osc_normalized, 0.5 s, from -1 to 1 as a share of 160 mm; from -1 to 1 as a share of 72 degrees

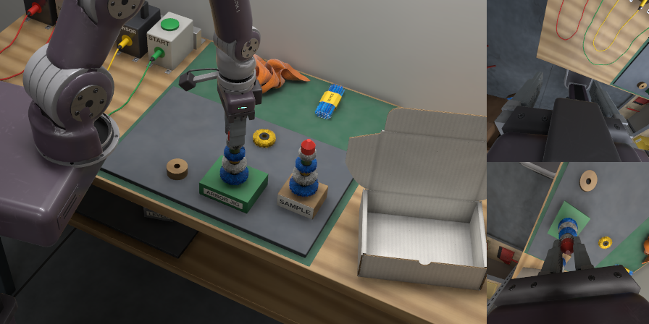R 331 -367 170, 0 0 -100, 86 51 0, 24. L 459 243 317, 0 0 -100, 0 -100 0, 94. Base. Camera -748 -676 1229, 68 18 -71, 29 -96 3

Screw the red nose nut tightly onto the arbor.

[0.000, 0.000, 0.000, 0.001, 0.001, -0.002, 0.68, 0.000, 0.000, 0.000, 0.000, 0.000, 0.000, -1.00, 0.000, 0.000, 0.000]
